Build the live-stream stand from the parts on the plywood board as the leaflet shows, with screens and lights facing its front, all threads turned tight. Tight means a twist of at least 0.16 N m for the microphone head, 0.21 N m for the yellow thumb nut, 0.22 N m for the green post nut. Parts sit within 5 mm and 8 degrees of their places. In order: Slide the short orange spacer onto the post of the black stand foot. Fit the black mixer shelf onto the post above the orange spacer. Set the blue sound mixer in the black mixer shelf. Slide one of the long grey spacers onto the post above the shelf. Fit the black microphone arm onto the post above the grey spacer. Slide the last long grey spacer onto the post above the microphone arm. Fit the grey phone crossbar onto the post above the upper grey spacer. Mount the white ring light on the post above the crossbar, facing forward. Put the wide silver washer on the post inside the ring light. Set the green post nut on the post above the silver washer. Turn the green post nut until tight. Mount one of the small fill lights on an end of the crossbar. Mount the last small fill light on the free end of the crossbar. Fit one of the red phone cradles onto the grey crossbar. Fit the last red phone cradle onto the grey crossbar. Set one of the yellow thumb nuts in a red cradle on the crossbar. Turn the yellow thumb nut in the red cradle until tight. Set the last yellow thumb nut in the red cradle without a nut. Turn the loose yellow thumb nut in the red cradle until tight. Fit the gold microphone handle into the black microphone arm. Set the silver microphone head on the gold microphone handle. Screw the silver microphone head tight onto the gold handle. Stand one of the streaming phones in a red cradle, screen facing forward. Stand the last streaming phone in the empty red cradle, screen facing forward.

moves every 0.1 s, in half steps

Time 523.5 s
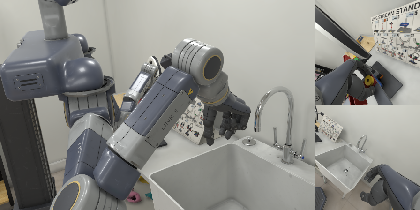C521 R524584412489598513576500565035t515522624i523571626m507572626r490541566l479539560e462581351 L479647638496600498524499403034t515477624i524428626m506428625r491461564l479461558e451631552

L497498503501388502500m500505500
L496498501501414502500i500506500m500505500
L498498499501460502500t500497500i500504500m500504500
Lt500499500m500501500
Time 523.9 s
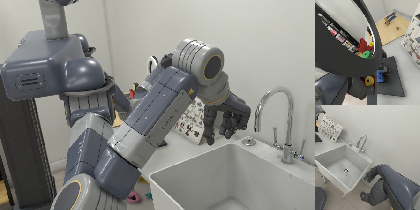C521 R524584413489598513576500565035t515522624i523571626m507572626r490541566l479539560e462581351 L479647638497600497574500433025t515473624i524434626m507433626r490460566l478461560e461622558

L498498499500502500500t501494499i499504499m500503499r500500499l501500498
L498498499500526500500t501490498i499505498m499505498r500500497
L498500499500568500500t501489497i499506498m499506498l501500497
L498500499500598500500t500488497i499507498m500507498r500500497
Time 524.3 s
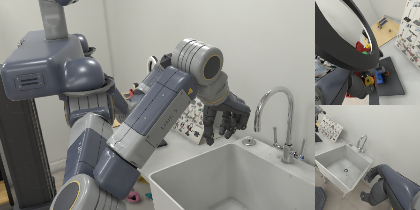C521 R524584413489598513576500565035t515522624i523571626m507572626r490541566l479539560e462581351 L479647638496600497556500417022t516472624i524436625m506434625r490460563l479461558e457626555

L498498499499608498500t500488497i499507498r500500497l501500497
L498498499499610498500t499488497m500507498
L498498499500610500500i499508498r500500497l500500498e449520495
L498498499500610500500t500494499i499504500m500504499r500500499
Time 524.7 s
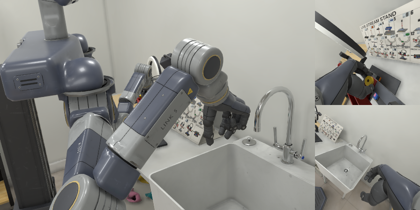C521 R524584413489598513576500565035t515522624i523571626m507572626r490541566l479539560e462581351 L479647638494600500477499403021t516471624i524436625m506434625r490460560l479460555e445633551

L498498499499610498500t500500499i500499500m501500500r500500501l500500501
L498498499501584496500t500501500i500498500m500498500
L498498501501540498500t500502500i500497500m500497500
Lt499503500i500496500m500496500
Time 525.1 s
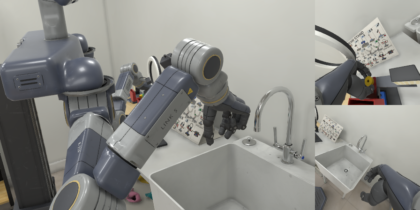C521 R524584413489598513576500565035t515522624i523571626m507572626r490541566l478539560e462581351 L479647638496600504427500432025t517474624i524434625m506433625r490460561l479460556e441633556

Lt499504500i500496500m500496500
L496500501499500498500
Li500497500m500498500r500500502l500500501
L498500499l500500502
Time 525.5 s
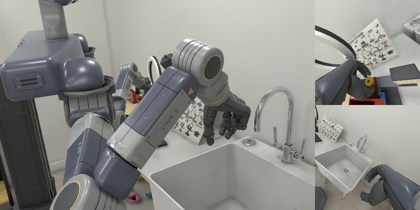C521 R524584413489598513576500565035t515522624i523571626m507572626r490541566l479539560e462581351 L478647638497600504426500433033t516477624i524430625m506429625r490460562l479460556e441633556

L498500499498474501500r500500502
L498500499498430501500t499501500r500500502l500500502
L500500500500400500500r500500502
L500500500501392502500
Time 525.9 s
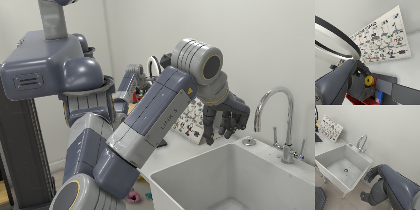C521 R524584413489598513576500565035t515522624i523571626m507572626r490541566l479539560e462581351 L478648638496600501463499407035t515478624i524428626m506428626r490460565l478461558e444634552

L500498500501390502500r500499501l501500501
L499498502502390501500
L497498503501390502500t500496500i500505500m500506500
L496498501500388500500
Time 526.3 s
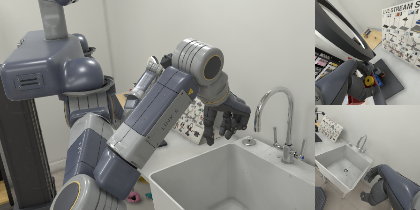C521 R524584412489598513576500565035t515522624i523571626m507572626r490541566l479539560e462581351 L478648638496600497544499410034t515478624i524429626m506429626r490460566l479461559e455628554

L498498501501414502500t500496500i500506500m500506500
L498498501501460502500t500496500i500504500m500503500
Lm500501500
L497498497500502500500t500499500m500502499
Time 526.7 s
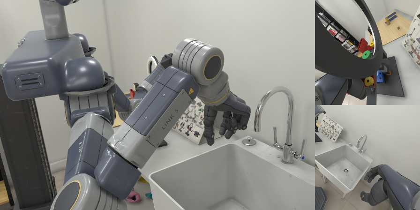C521 R524584413489598513576500565035t515522624i523571626m507572626r490541566l479539560e462581351 L479648638497600497575500434024t515474624i524435626m506434626r490460566l479461559e461622558

L497498497500528500500t500494499i499503499m500505498r500500499l500500499
L498500499498568501500t501489497i499506498m499508497r500500497l500500497
L498500499500596500500t500487496i499507497
L497498497499608498500t500486496i499508498m500508497r500500497
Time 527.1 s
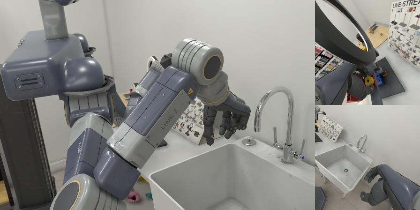C521 R524584413489598513576500565035t515522624i523571626m507572626r490541566l479539560e462581351 L478648638495600498539500408022t516472624i524436625m506435625r490460563l479460557e454629553

L497498497499610498500r500500497l501499498e439532484
L498498499502610499500t499488497l501499498
L498498499502610499500t499494499i500504499m500504499r500500499l500500499
L498498499499610498500t500499500i500499500m499500500r500500502l500501501
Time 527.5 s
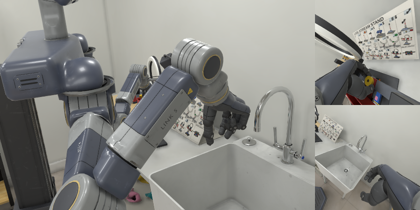C521 R524584413489598513576500565035t515522624i523571626m507572626r490541566l479539560e462581351 L478648638495600502458499409022t516472624i524436625m507435625r490460561l479460555e443634552

L498498499499586498500t500501500i500498500m499498500r500500502
Lt500502500i500497500m499497500
L498498501499484498500t500503500i500496500m500496500
L498498501499432498500t499503500i500496500m500496500
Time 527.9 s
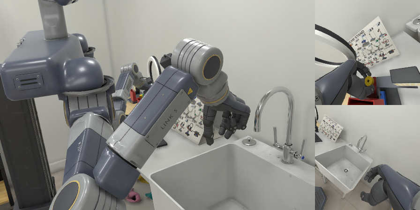C521 R524584413489598513576500565035t515522624i523571626m507572626r490541566l479539560e462581351 L478648638496600503432499426027t517475624i524433625m506432625r490460562l479461556e442633555

L500498500500402500500
L500500500500392500500i500498500m500497500r500500502l500500502
L498500501500390500500t499501500i500498500
L499498502501390502500t499501500
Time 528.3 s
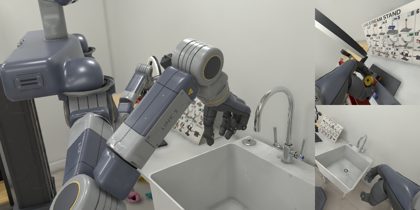C521 R524584412489598513576500565035t515522624i523571626m507572626r490541566l479539560e462581351 L478648638496600499504499400033t516477624i524429625m506428625r491460564l479461558e448632551

L499498502501390502500t499495500i500505500m501505500r500500502l500500502
L497498503501388502500t499495500
L496498501501414502500m500505500
L498496501501460502500t500499500i500501500m500501500
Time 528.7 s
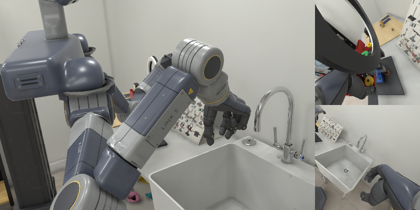C521 R524584413489598513576500565035t515522624i523571626m507572626r490541566l479539560e462581351 L479648638497600496572499430026t515474624i524434626m507433626r490460566l479461559e461623558

Lt501495499i499502499m500502499r500500499l500500499
L496498499500502500500t501490498i499504499m500504498r500500497l501500497
L496500499500526500500t501493498i500502499m500503498
L498500499500568500500t500493498i500503499r500500497
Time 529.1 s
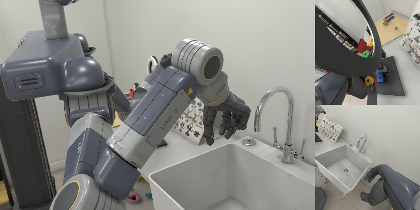C521 R524584413489598513576500565035t515522624i523571626m507572626r490541566l479539560e462581351 L479648638497600496569500428023t516472624i523435625m506434625r491460563l479461557e460624557

L498498499500598500500t500492498m500503499r500500497l501500498
L498498499500608500500t500490497i499504499l500500498
L498498499499608498500t500489497i499505499m500504499r500500497l500500498
L498498501499610498500t499489497m500505499r499500497l500500498
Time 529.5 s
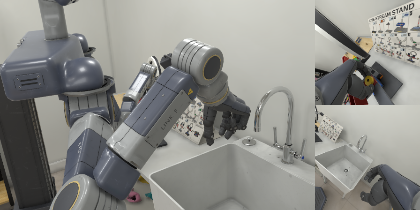C521 R524584412489598513576500565035t515522624i523571626m507572626r490541566l479539560e462581351 L478648638495600499498499400023t516471624i523434625m506433625r491460560l479461555e448632551

L498498501501610498500t500495499i500503499m500503499r500500499l500500499
L498498501501610498500t500501500i501500500m500499500r500500502l500500501e467498530
L498498501501586498500t500502500i500498500m500498500r500500502
L498498501501542498500t500503500i500497500m500497500
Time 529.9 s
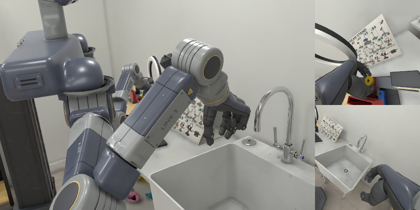C521 R524584413489598513576500565035t515522624i523571626m507572626r490541566l479539560e462581351 L478648638496600504429500429025t517474624i524434625m506433625r491460561l479461555e441633555

L498498501499510498500t499503500i500496500m500496500
L498498501i500497500
hold
Li500499500r500500502l501500502
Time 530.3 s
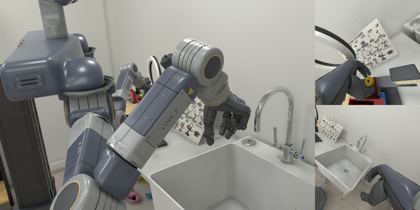C521 R524584413489598513576500565035t515522624i523571626m507572626r490541566l479539560e462581351 L479647638497600504426500432032t516476624i524430625m507429625r490460561l479461555e441633556

L498500501500492500500t499501500i500499500r500500503l500500502
L498500501498454501500i500499500m500499500r500499504l500500503
L498500499498412501500t499501500i500499500r500500502
L499500498500394500500t500501500r500500502l500500502
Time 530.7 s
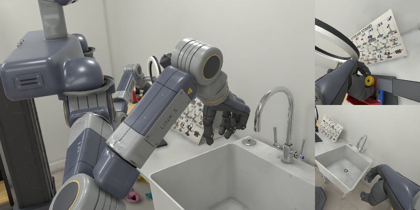C521 R524584413489599513576500565035t515522624i523571626m507572626r490541566l479539560e462581351 L478648638495600501454499411033t515477624i524429625m507428625r490460565l479461558e443634552

L500500500502390499500
L498498501502390501500
L498498501501390502500t500496500i500503500m500503500
L499498502500388500500i500504500m500504500
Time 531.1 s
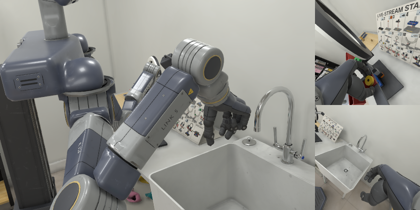C521 R524584412489598513576500565035t515522624i523571626m507572626r490541566l479539560e462581351 L478648638496600498534499406033t515477624i524429625m507428625r490460566l478461559e453630553

L499498502501396502500t500496500m500504500
L498498501501438502500t500497500i500504500m500504500
Lt500501500i500499500m500499500
Lt500496499i500501500m500501500
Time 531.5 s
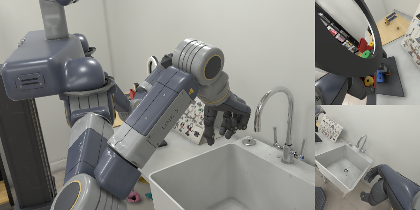C521 R524584413489598513576500565035t515522624i523571626m507572626r490541566l479539560e462581351 L479648638497600497574500433026t515474624i524433625m507433625r490460566l478461559e461622558

L496498499498506501500t501492498i499502499m500503499r500500497l501500497
L496500499498536501500i499504499
L498500499500566500500t500491498m500504499r500500497
L498498499500580500500t500490498i500504500r500500497l501500498
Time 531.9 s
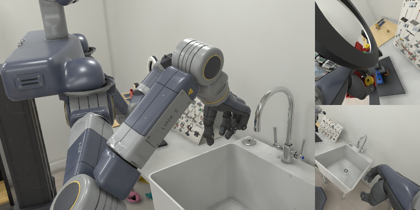C521 R524584412489598513576500565035t515522624i523571626m507572626r490541566l479539560e462581351 L478648638496600497554500416024t516472624i523434625m506434625r490460563l479461557e457627555

L498498499499584498500t499492498i500503499l500500498
L498500501501586498500t500498500i500501500m500501500r500500501l500499500
L498500501502580499500t500502500i500500499m500499500l500500501
L498498501502550499500t499503500i500498500m500497500
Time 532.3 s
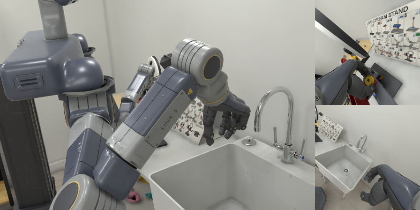C521 R524584412489598513576500565035t515522624i523571626m507572626r490541566l479539560e462581351 L478648638495600500495500400024t517473624i523433625m506434625r491460562l479460556e448633550

Lt499503500i500498500m500496500
hold
Lt500502500i500498500m500498500r500500501l500500501
L496500499500494500500t499502500i500498500m500498500r500500502l500500502
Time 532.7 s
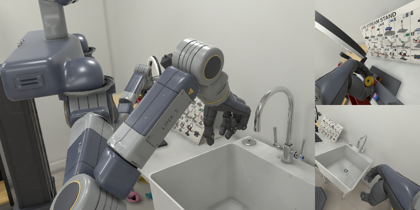C521 R524584413489598513576500565035t515522624i523571626m507572626r490541566l479539560e462581351 L479647638495600501487500401030t516475624i524431625m506430625r491460563l479461556e447633550

L496500499498464501500t499502500
L498500501498432501500t499502500i500498500l500500502
L501498502500418500500r499499501
L501498502500414500500t500496500i500503500m500503500r499499501e543468528
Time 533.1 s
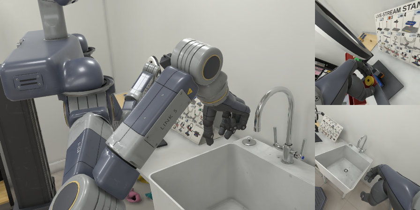C521 R524584412489598513576500565035t515522624i523571626m507572626r490541566l479539560e462581351 L478648638496600498529500404034t515478624i524428625m506429625r490460565l479461559e453630552

L498498501500414500500i500509500m500504500
L496498501501420502500r500500501
L496498501500452500500t500497500i500504500m500504500
L498500499t500497500i500498500m500504500
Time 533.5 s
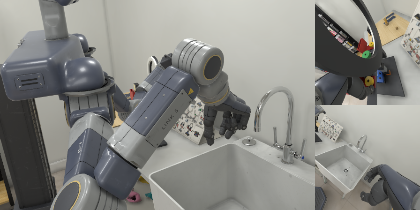C521 R524584413489598513576500565035t515522624i523571626m507572626r490541566l479539560e462581351 L478647638497600496574500433025t515474624i524435625m506433625r490460566l479461559e461622558

L497500497500500500500t500502500m500504500
L497500497500508500500t501495499i499504499m500502499
L498500499500538500500t502484496i499511498m499507497r500499498l500500498
L498500499500564500500t503473491i498516496m499512495r500500497
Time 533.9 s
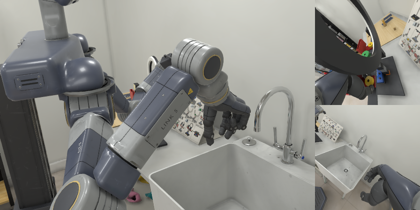C521 R524584413489598513576500565035t515522624i523571626m507572626r490541566l479539560e462581351 L478648638496600497566500424023t516472624i524434625m506434625r490460566l479461559e459625557

L498498499500548500500t502474491r500500497l501500497
Lt499482494i498511497m500508497r500500497
Lt497481494i498512496r500500497l501499498
Lt498478492i498514495m500509496l501499498
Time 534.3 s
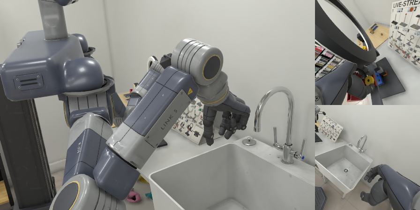C521 R524584413489598513576500565035t515522624i523571626m507572626r490541566l479539560e462581351 L478648638495600497548500412021t518471624i524435626m505436625r490460562l479460556e456628554

Lt498475490i498515494m500511495r500500497l500500498
Lt499473489l500500498
Li497515495r500499497l500500498
L499496502500502500500l500499498
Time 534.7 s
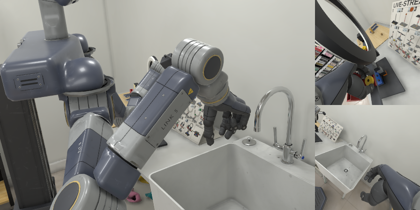C521 R524584413489598513576500565035t515522624i523571626m507572626r490541566l479539560e462581351 L478648638495600497549500413020t517470624i524435625m505436624r490460559l479460553e456628554

Lt498474490r500499498l500499498
hold
hold
L496498501501514498500t498474490r500499499l500499499
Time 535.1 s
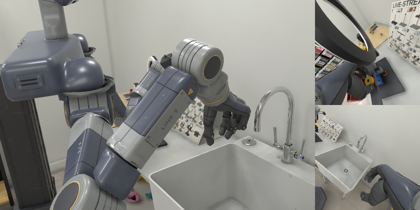C521 R524584412489598513576500565035t515522624i523571626m507572626r490541566l479539560e462581350 L478648638495600497548500412020t517471624i523435625m505436624r490459557l478459551e456628554

L496498501501526498500
L496496501500518500500
Lt498474490r499499499
L498498501500502500500
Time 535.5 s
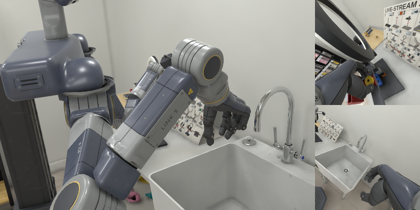C521 R524584412489598513576500565035t515522624i523571626m507572626r490541566l479539560e462581350 L478648638495600498537500407020t517471624i523435625m505436624r490458556l478458551e454629553

hold
L496498501502506499500t497475490m501510496r500499500
L498498501500528500500
L498498501500548500500
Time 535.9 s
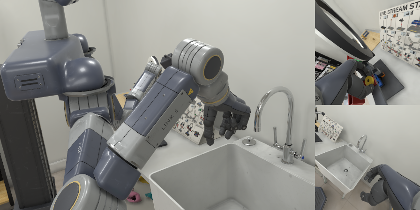C521 R524584412489598513576500565035t515522624i523571626m507572626r490541566l479539560e462581351 L478648638495600498524500403020t516471624i523435625m505435625r490457556l478458551e452630552

L496498501500536500500
hold
Lt495475490
hold
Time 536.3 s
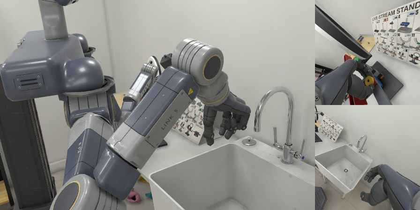C521 R524584412489598513576500565035t515522624i523571626m507572626r490541566l479539560e462581351 L478648638495600499514500401020t517471624i523436625m505435625r490457556l478458551e450632551

L498498501500506500500
L498498501500528500500
L498498501499548498500
L496496501501536498500t494475490i499513495m501510496
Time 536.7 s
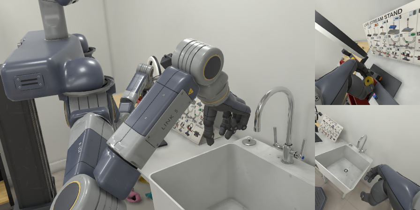C521 R524584412489598513576500565035t515522624i523571626m507572626r490541566l479539560e462581351 L479648638495600500492500400020t517471624i523437625m506436624r490457556l478458551e448633551

L496498501502514499500
Lt493476491i499512496
hold
Lt496482494i499508498m500507498
Lt498494498i500503499m500502499
Lt500501500i500499500m500499500
L496498501t499502500i500498500m500498500
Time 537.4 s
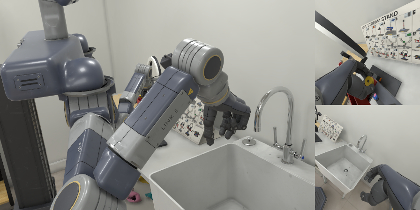C521 R524584412489598513576500565035t515522624i523571626m507572626r490541566l479539560e462581351 L478647638495600501489500401022t518472624i524437625m506435625r490457556l478458551e447633550

L496498501t499503500i500497500m500497500
Lt499503500i500496500m500496500
Lt498504500i500495500m500496500r500502503l500502503
Lt497503500r500503504l500501503
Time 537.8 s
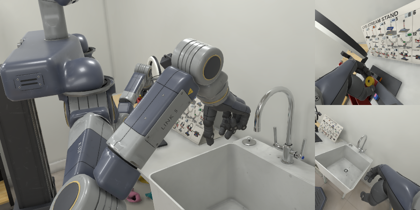C521 R524584413489598513576500565035t515522624i523571626m507572626r490541566l479539560e462581351 L478647638495600501489500401030t518476624i524432625m506431625r490457556l478458551e447633550

Li500497500r500501504l501502506
L499490498m500499500r500501503l501501503
L498480499l501502504
L498474501r500500502l501501503
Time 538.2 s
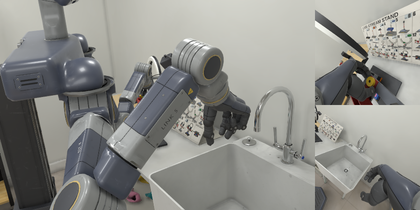C521 R524584413489598513576500565035t515522624i523571626m507572626r490541566l479539560e462581351 L478645638495600501489500401034t515478624i524429625m507429625r490460561l478461556e447633551

L498468501r500500502
L498460499r500500502
L498458501r500500502l500500501
L498464501r500500502
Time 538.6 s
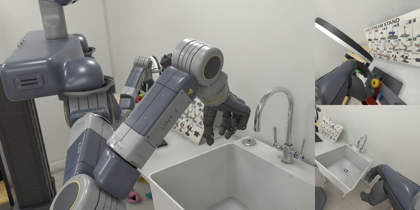C521 R524584413489598513576500565035t515522624i523571626m507572626r490541566l479539560e462581351 L478637638495600501489500401034t515478624i524429625m507429625r490460564l479461559e450630554

L498472501r500500502
L496484499r500500502
hold
L498500501
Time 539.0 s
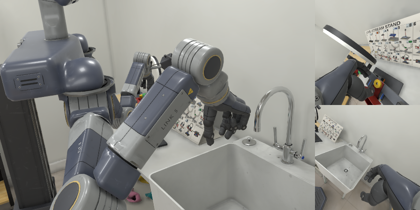C521 R524584413489598513576500565035t515522624i523571626m507572626r490541566l479539560e462581351 L478634638495600501489500401034t515478624i524429625m507429625r490460566l479461559e451629556

hold
L498498499t500503500i500496500m500497500
L485496492499504498500
L472494483499508498500
L459490472499512498500
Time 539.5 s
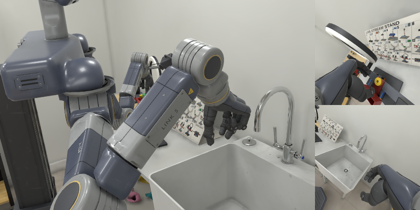C521 R524584413489598513576500565035t515522624i523571626m507572626r490541566l479539560e462581351 L476633636496600501486500401040t515481624i524426625m507426625r490460566l479461559e450630555

L451488466499516496500
L455488471499512496500
L467492480499508498500
L483496490
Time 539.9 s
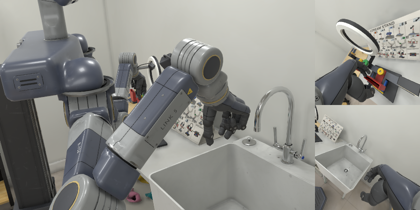C521 R524584412489598513576500565035t515522624i523571626m507572626r490541566l479539560e462581351 L467631630498600501477501403040t515481624i524425625m507426625r490460566l479461559e445633552

hold
L498500501498500501500
hold
L498498501
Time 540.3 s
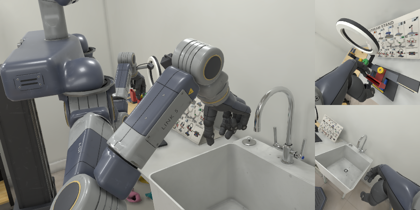C521 R524584413489598513576500565035t515522624i523571626m507572626r490541566l479539560e462581351 L466631630498600500477500403040t515481624i524425625m507426625r490460566l479461559e445633552

B499503500
B498507499
B496513497
B494518496
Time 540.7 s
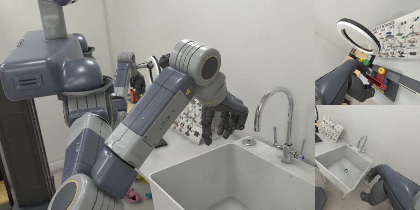C521 R522584414489598514576500564035t515522624i523571626m507572626r490541566l478539560e460581353 L466630631498600501476500403040t515481624i524425625m507426625r490460566l479461559e444633555

B492523496
B490528495
B489533494
B488538493
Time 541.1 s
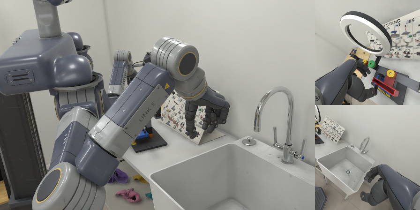C521 R514584423489598514577500563035t515522624i523571626m507572626r490541566l479539560e451581363 L461630642498600500475500403040t515481624i524425625m507426625r490460566l479461559e438633565

B486542492
B485546491
B484549490
B483553490
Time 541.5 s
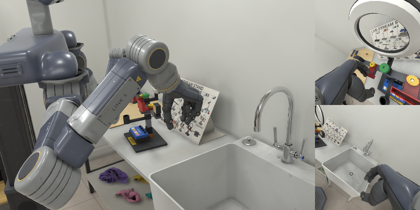C521 R501584438489598514579500561035t515522624i523571626m507572626r490541566l479539560e437581380 L454630658498600501472500404040t515481624i524425625m507426625r490460566l479461559e429633582

B481557489
B480560489
B480562488
B479564488
